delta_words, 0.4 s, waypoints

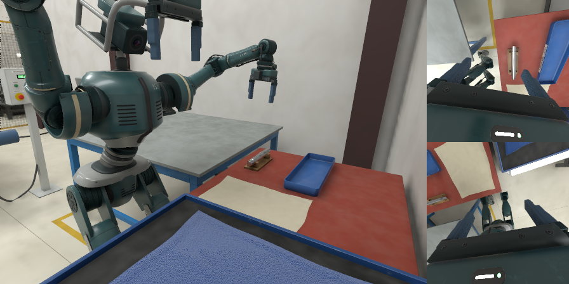R -78 -22 569, 0 100 0, -60 0 -80, 110. L 208 131 1097, -6 100 0, 61 4 -80, 110. Base. Camera 1248, 0 29 96, 100 -2 0

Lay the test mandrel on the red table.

R right 0 L left 9 down 89 near 14 ccw 15 tipleft 4 B500500500
